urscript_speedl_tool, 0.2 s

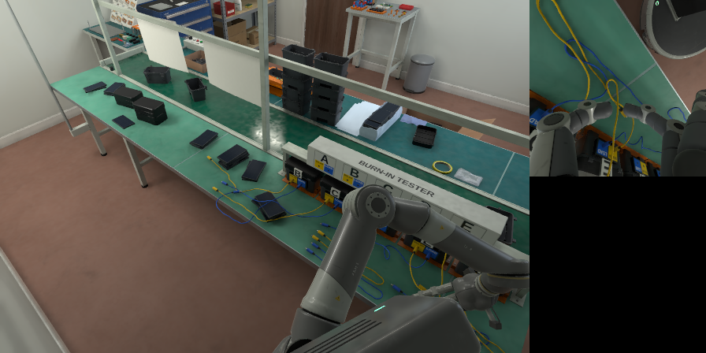R 577 1018 488, -5 98 17, -100 -4 -7, 16, tips 0 -20 158, 30 125 157, 0 19 160, -30 124 157. Base. Camera 1868, -2 68 74, 100 3 0

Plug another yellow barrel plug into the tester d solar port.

speedl(in_tool([-0.003, 0.000, 0.027, 0.00, 0.00, 0.00]), a=5)
rq_move(225)
set_thumb([0.000, -0.007, -0.002])
set_index([0.000, 0.000, 0.000])
set_middle([0.000, 0.011, 0.000])
set_ring([0.000, 0.000, 0.000])
set_base([0.000, 0.000, 0.00])
